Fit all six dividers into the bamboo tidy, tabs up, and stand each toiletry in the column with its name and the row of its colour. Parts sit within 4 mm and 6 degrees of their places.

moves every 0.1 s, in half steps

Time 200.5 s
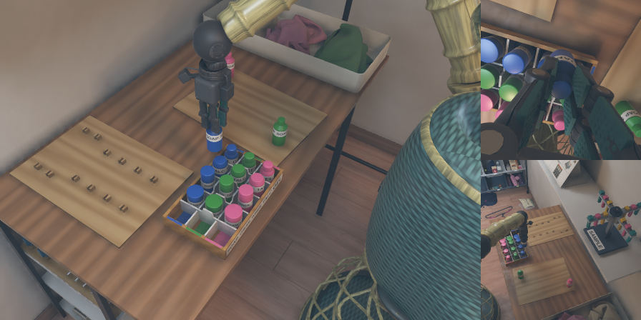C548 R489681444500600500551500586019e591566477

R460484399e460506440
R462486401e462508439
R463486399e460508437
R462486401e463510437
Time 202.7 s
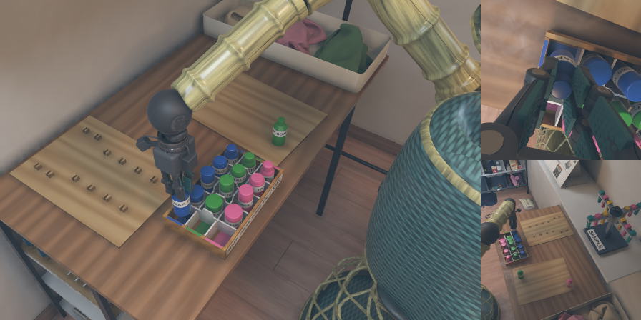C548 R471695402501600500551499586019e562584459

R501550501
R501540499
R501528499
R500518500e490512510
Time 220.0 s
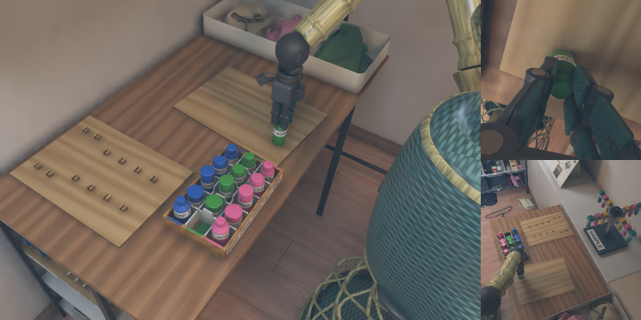C548 R538705476499600500551500586019e626580524

hold
hold
R499486499
R500468500e517496500
R501442499e531490499
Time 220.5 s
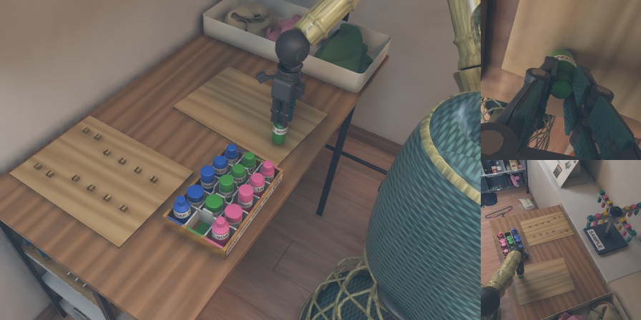C548 R537702476499600500551500586019e628580524

R498420496e539482493
R488410481e524476481
R475418460e499474472
R457450435e459476459
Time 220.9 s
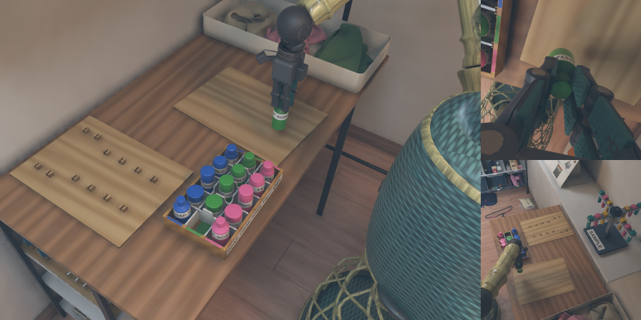C548 R535684472499600500551500586019e633575520

R445482415e426480450
R439496407499500499500e415484444
R441496405e416488443
R442496407e421492441
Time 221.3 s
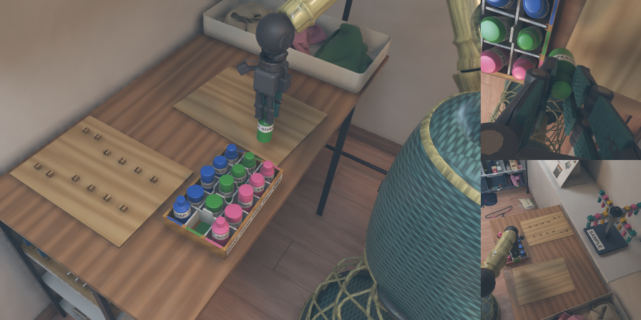C548 R523682454501600500551499586019e616571508

R439496407e423494438
R439496407e425498437
R441496408e428502437
R441496408e429504435
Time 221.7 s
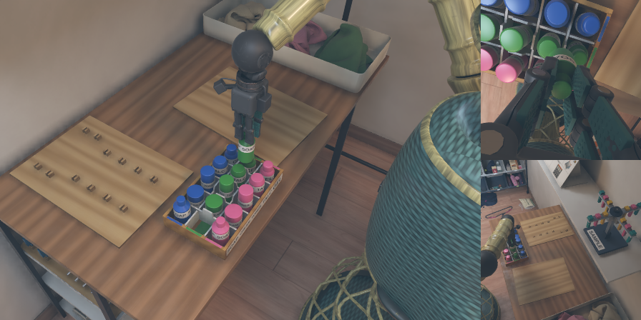C548 R509681434501600500551499586019e599570494

R441496408e432508433
R441496405e435510432
R442496407e436512431
R442496410e440514432
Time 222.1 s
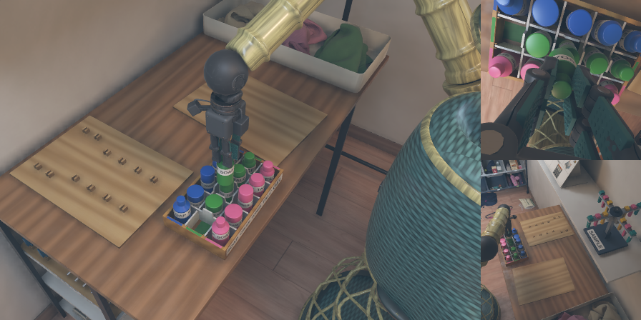C548 R496680414501600500551499586019e584572479

R444496414e444518434
R453498428e455516443
R463496443e466514454
R475496462
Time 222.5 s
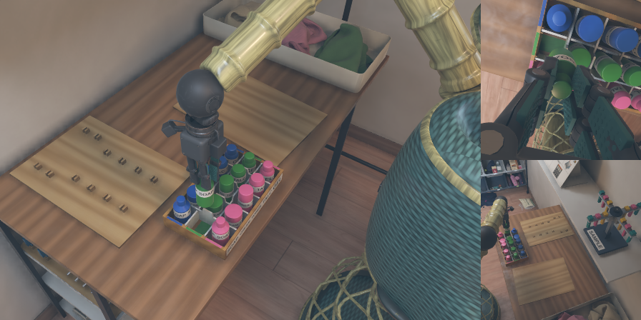C548 R486679398500600500551500586019e573576466

R485498478
hold
R499500499
hold
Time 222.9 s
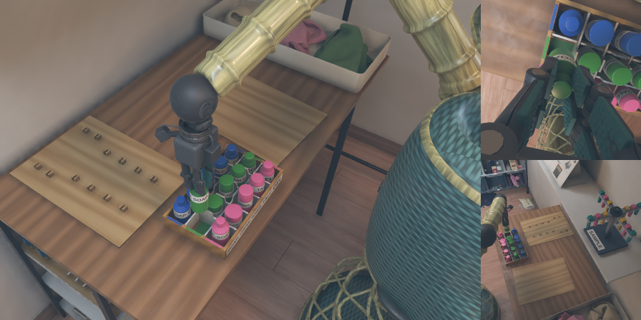C548 R484679395500600500551500586019e571576464

hold
R501514499
R501532499
R501554499e480518498
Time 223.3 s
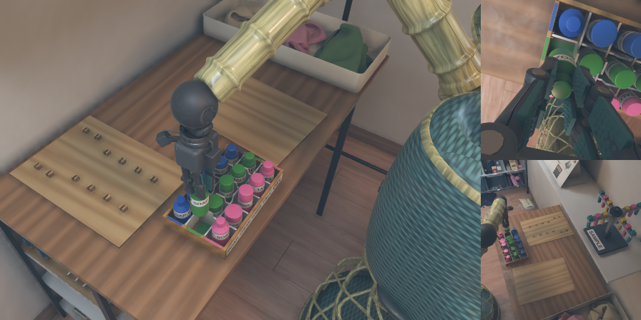C548 R484684394500600500551500586019e570577463

R501568499e474524498
R500576500e473524494
R500570500e474524492
R501558499
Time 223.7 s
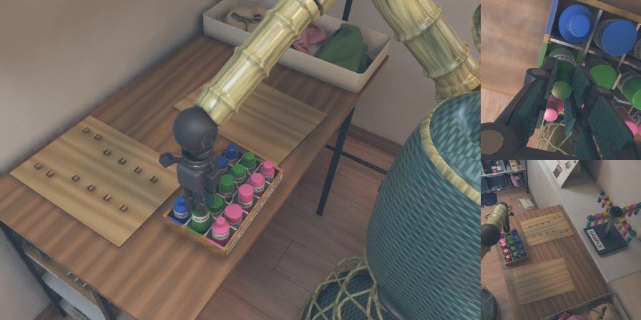C548 R484700394500600500551500586019e565583462

R501544501
R500528500
R500518500
R500510500
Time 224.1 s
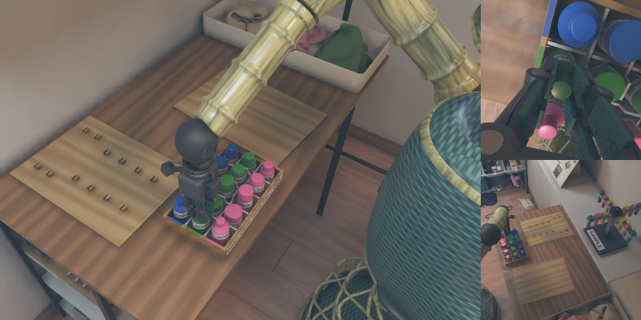C548 R484706394500600500551500586019e562585461

hold
hold
R500502500501500499510
R500502500501500499506
hold
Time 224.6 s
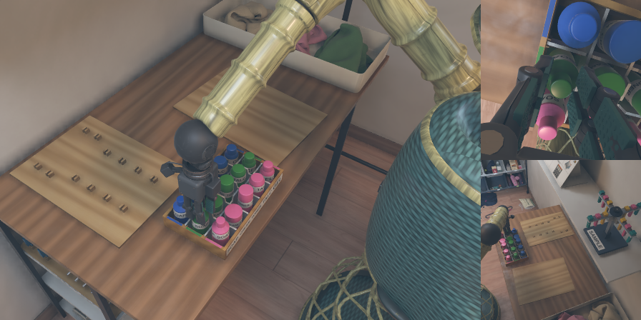C548 R484706394500600501551499586029e562585460

hold
R501494501
R500484500
R500464497e510490510
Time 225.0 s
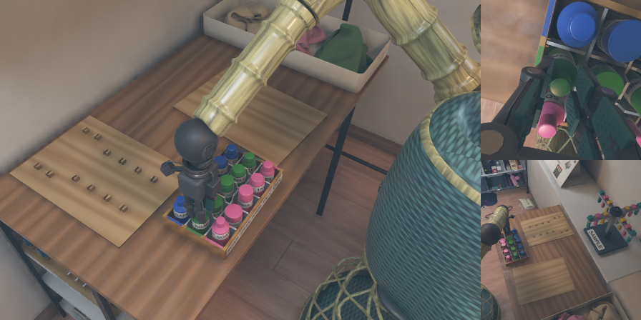C548 R484704394500600500551499586025e563584461

R498440493
R493428485500500500540
R486426471500500500540
R483436465499500499540e504492484
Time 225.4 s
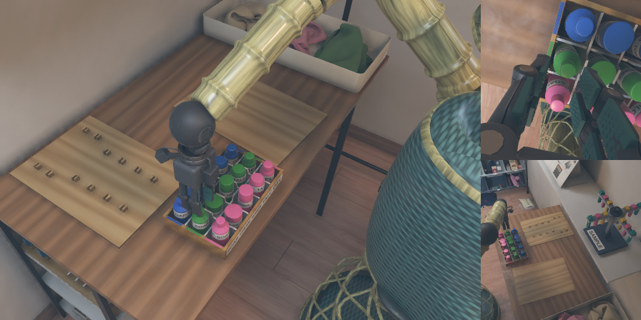C548 R482690391500600500551500586046e566580459

R484450471500500500540e500498486
R488464481500500500540
R493474485500500500533
R495486490
